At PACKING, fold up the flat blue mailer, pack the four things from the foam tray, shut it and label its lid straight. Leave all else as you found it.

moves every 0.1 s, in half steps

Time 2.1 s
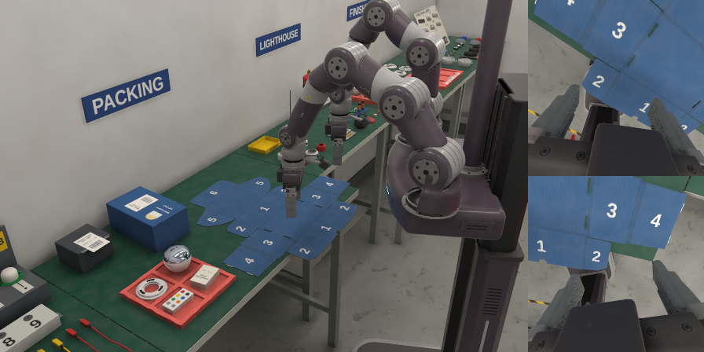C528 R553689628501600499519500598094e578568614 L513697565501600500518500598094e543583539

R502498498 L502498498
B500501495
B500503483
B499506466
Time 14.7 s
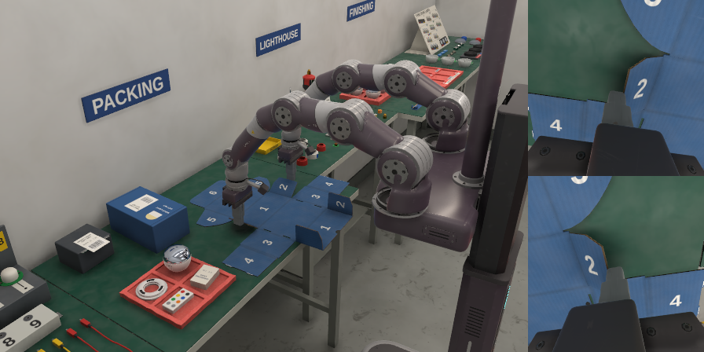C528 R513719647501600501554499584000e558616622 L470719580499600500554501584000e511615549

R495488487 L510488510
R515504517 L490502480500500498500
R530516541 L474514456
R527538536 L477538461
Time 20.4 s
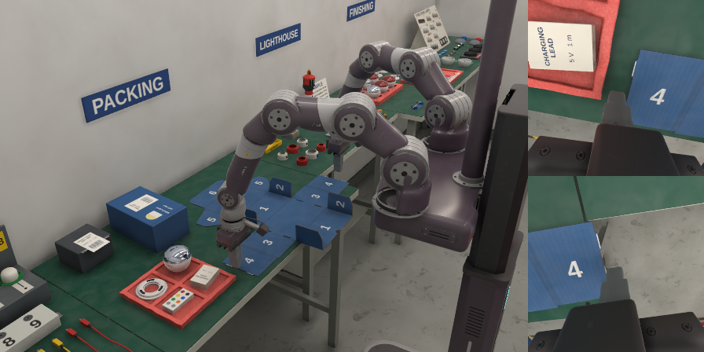C528 R558724668500600500554500584000e582606640 L470724530500600500554500584000e504605521

R490546498 L507546507
R495532497 L505530507
R496512489 L509514508
R493500484 L512502511
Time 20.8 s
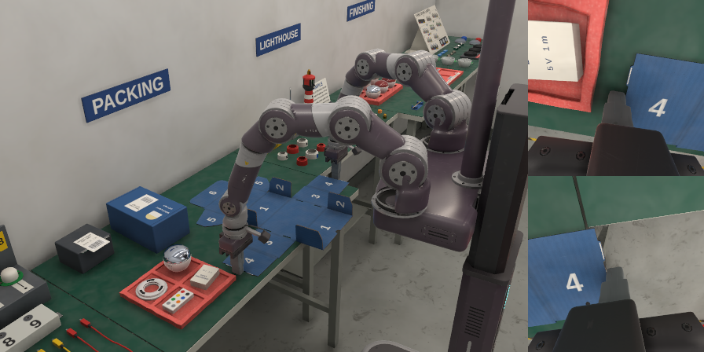C528 R556730667500600500554500584000e580612640 L471730532500600500554500584000e503611523

L509496508
hold
R499500494
hold
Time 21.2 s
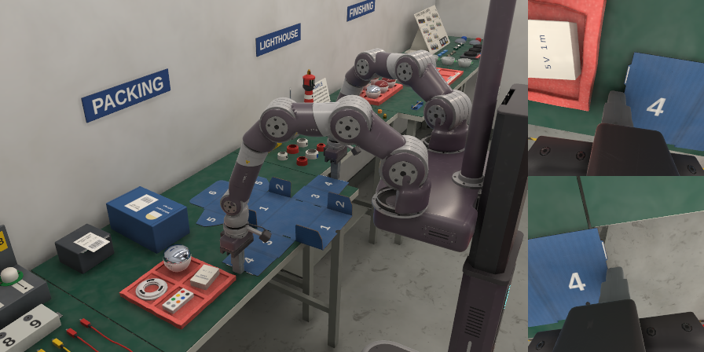C528 R556730667500600501554499584000e579612640 L471730533499600499554501584000e503611524

R500498492 L505496503
R500488492 L505488503
R500476492 L507478506
R498464489 L509468508
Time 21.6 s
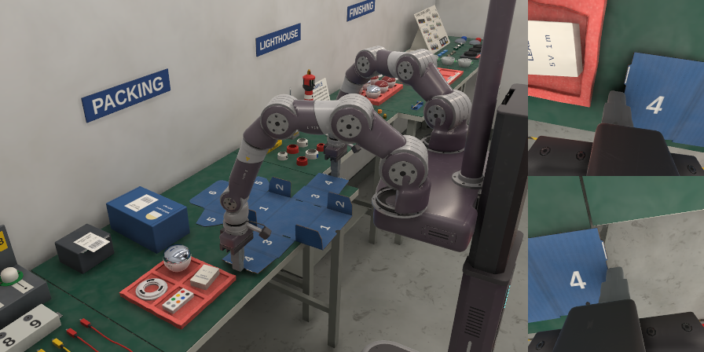C528 R556726667501600501554499584000e579610639 L471727533499600499554501584000e504609524

R495460487 L511462508
R491456484 L512456513
R490454480 L515452517
R485452472 L518452524
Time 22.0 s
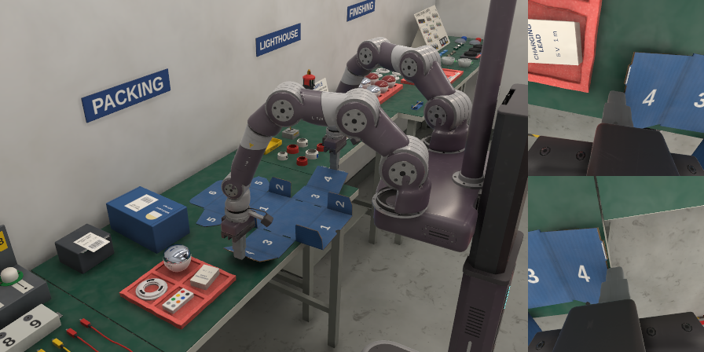C528 R554717664501600501554499584000e580602636 L473717535499600499554501584000e507601525

R484456470 L521456529
R481460465 L524460532
R481466465 L524466533
R485478474 L518478524
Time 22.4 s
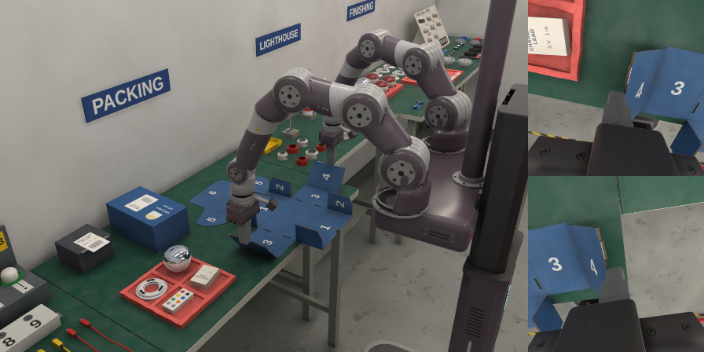C528 R550709658500600501554499584000e579595631 L477710542499600499554501584000e512594528

R496490491 L507490507
R519502526 L485502472
R540514555 L465516442
R540538553 L467538444
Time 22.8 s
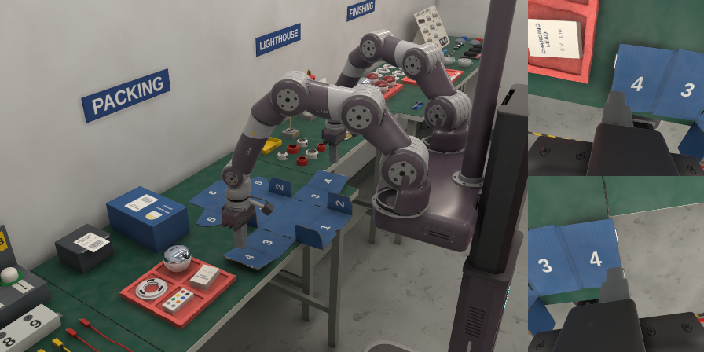C528 R554711665500600500554500584000e581596633 L473712535500600500554500584000e510595524

R526558534 L479558463
R509572514 L493570486500500500500
R502572502 L500572498
R501544496 L504546501
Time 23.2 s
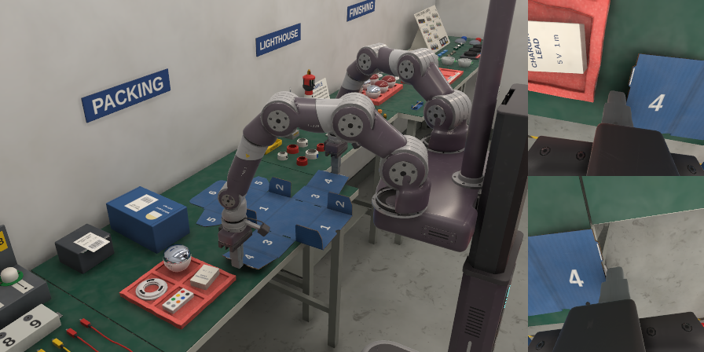C528 R556726667500600500554500584000e580607639 L471726532501600500554500584000e504607523

hold
R502498498
R502498498
R500498498
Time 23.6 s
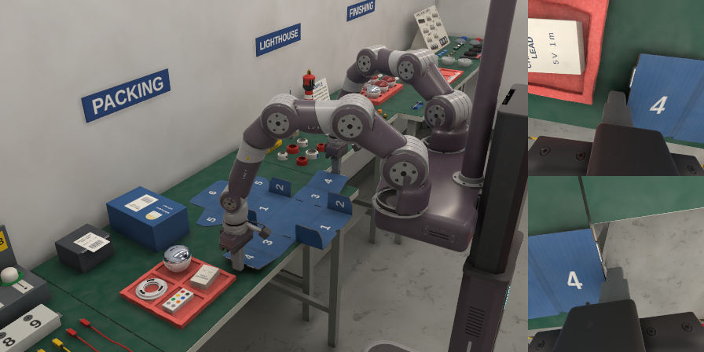C528 R556726667500600500554500584000e580609640 L471727532500600500554500584000e504608523

R495494495500498500500 L501496504
R491488492 L504490509
R492472488 L510470512
R491456484 L513452515
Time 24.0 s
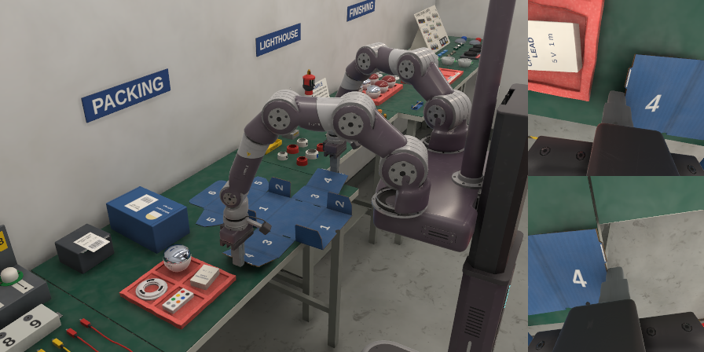C528 R554722666500600500554500584000e579607638 L472723534500600500553500585000e505606524

R488440477 L518436520
R486428470 L519426524
R481420465 L522420533
R474416458 L526418540
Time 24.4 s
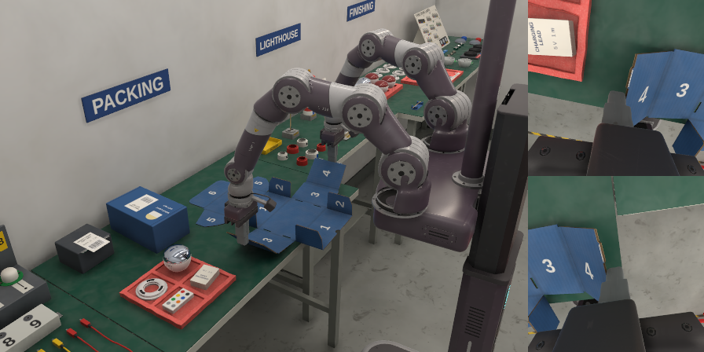C528 R551707659500600501554499584000e580595632 L476707540500600500554500584000e512594526

R467418450 L533418550
R463424443 L539422557
R458430434 L544430564
R453440429 L547440571
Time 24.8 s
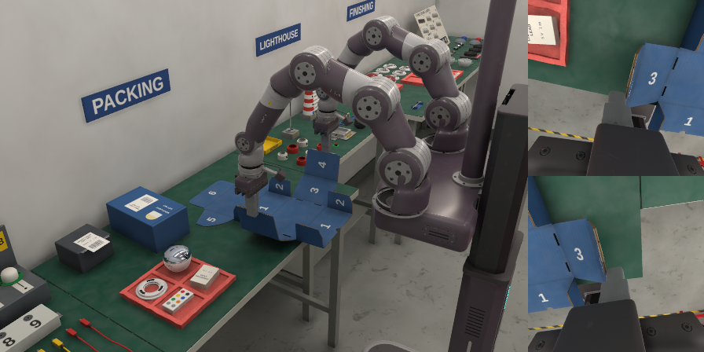C528 R543692647500600501554499584000e580583620 L484692553500600500554500584000e522582530

R449450422 L551448578
R447460420 L553460580
R444470415 L556472585
R442482413498500502500 L558482585
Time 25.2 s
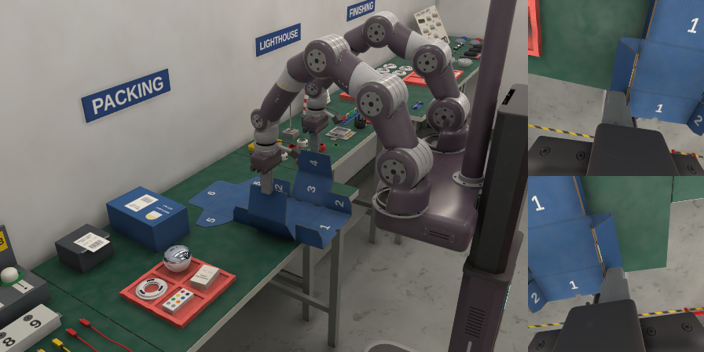C528 R532685630501600501554499584000e577578609 L495685570500600499554501584000e531578538

R446494415 L554492583
R454502427 L548502573
R470504455 L530504545
L513502517
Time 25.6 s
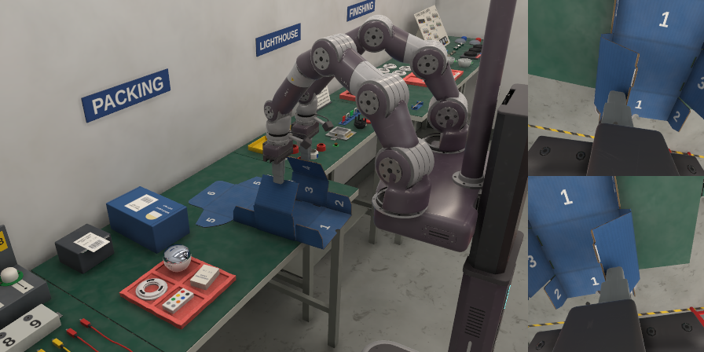C528 R524685618501600500554499584000e572579602 L502685582500600499554500584000e536579545

R499498496
hold
L500498498
hold
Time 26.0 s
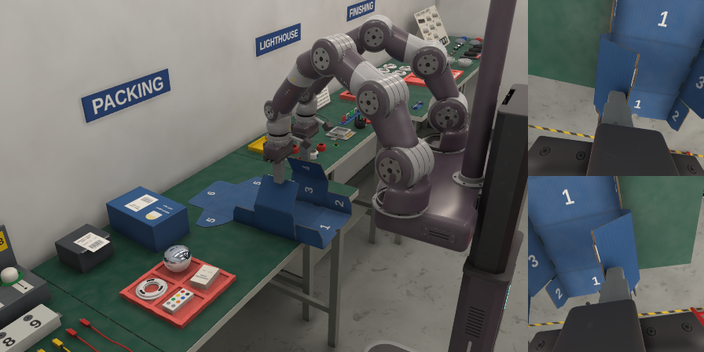C528 R524685617500600500554500584000e572579602 L503685582500600500554500584000e536579545

R509482514 L493482486
R525450538 L479450463
R519438557 L482442468
R489454563 L506464501
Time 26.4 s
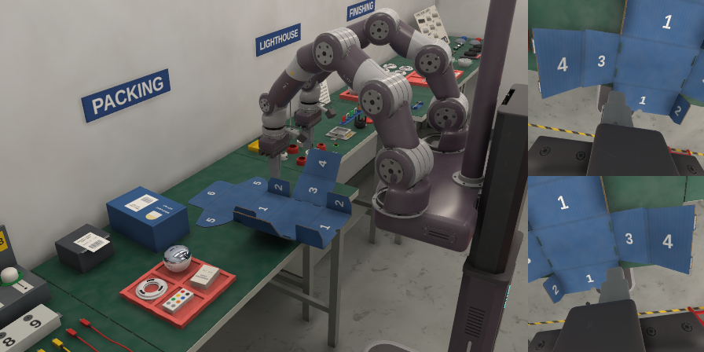C528 R527676626499600500554500584000e577575604 L500677577500600501554499584000e537574540

R452486566500500498536 L525506536
R424518560 L531546555
R419546547 L530574551
R426568534 L525590536
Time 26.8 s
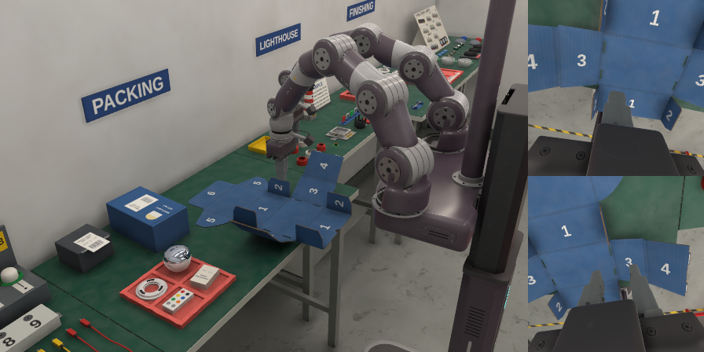C528 R511681637501600499553500584036e567587612 L506687588501600499554500584000e537580548

R440584522 L520598522
R452592517 L517600518
R456600513 L517602518
R456600515 L515602517
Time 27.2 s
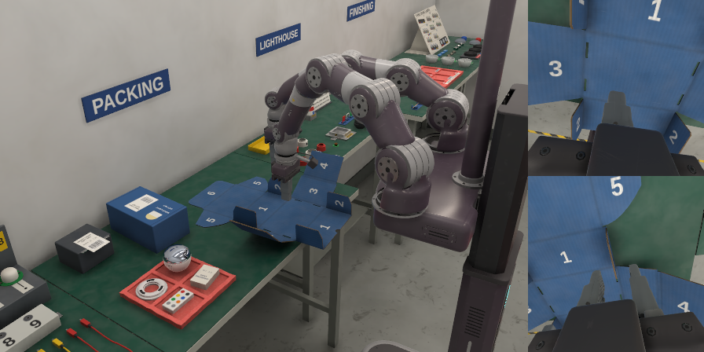C528 R501701641501600499553500585036e557607616 L509709592501600499554501584000e534594557

R465580511 L511582515
R483540503 L505540507
hold
hold
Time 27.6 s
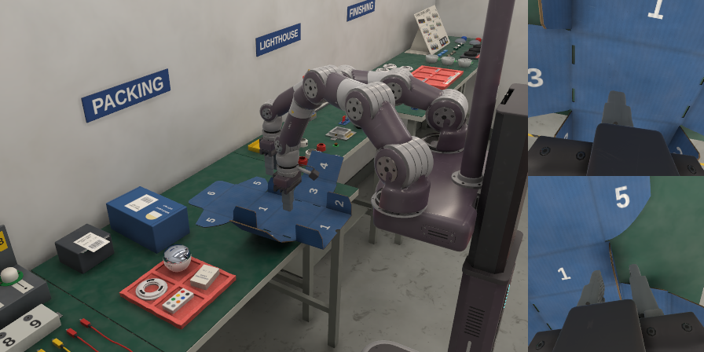C528 R497709642501600500553500584036e553618618 L510717593500600500554500584000e532602561

hold
hold
R500500500
R500502500
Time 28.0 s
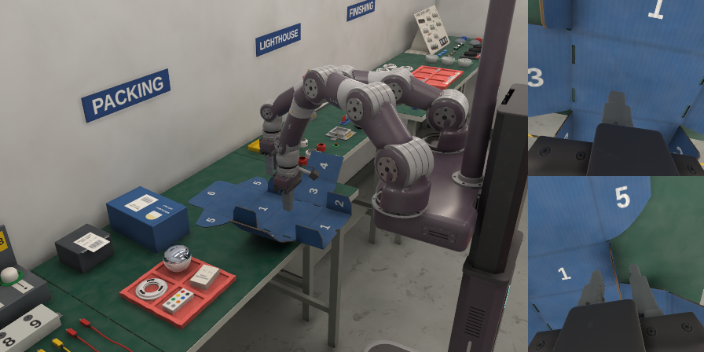C528 R497709642501600500553500585036e553618617 L509717593500600500554500584000e532602561

L500498498
hold
hold
R497538493 L500532498502498500500
